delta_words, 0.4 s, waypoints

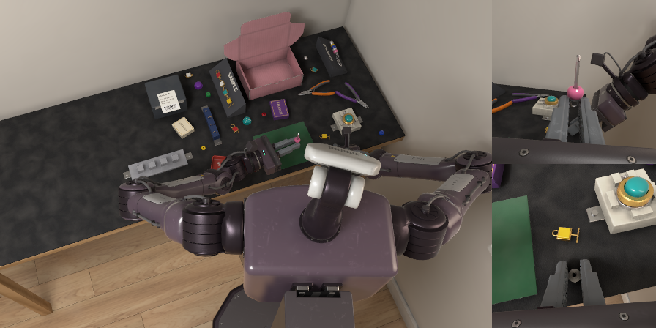R 320 1504 810, -13 74 66, 98 -1 20, 14. L 178 1379 759, 91 -4 42, 42 0 -91, 11. Base. Camera 1521, 2 90 45, 100 -2 0

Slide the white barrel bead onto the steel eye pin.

R left 2 up 20 away 2 close 4 L right 0 tipaway 0 close 11 B500500500
